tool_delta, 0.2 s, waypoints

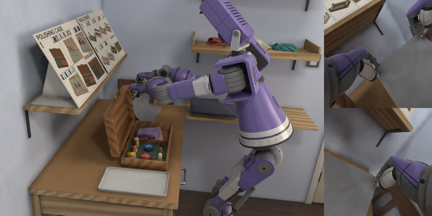R -125 693 1945, -42 90 15, -84 -44 32, 0, tips 15 40 123, 17 53 125, 6 45 63, -10 43 56. L -148 694 1734, -39 90 19, 80 44 -40, 0, tips 16 -43 122, 22 -52 124, 6 -45 63, -10 -43 55. Base. Camera 826, 2 39 92, 100 -5 0

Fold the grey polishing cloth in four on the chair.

R500504505500500500500t502517493i503484493m500500500r500499501 L499496503500500500500t501487494i498514493m500500500r500501501 B500500500
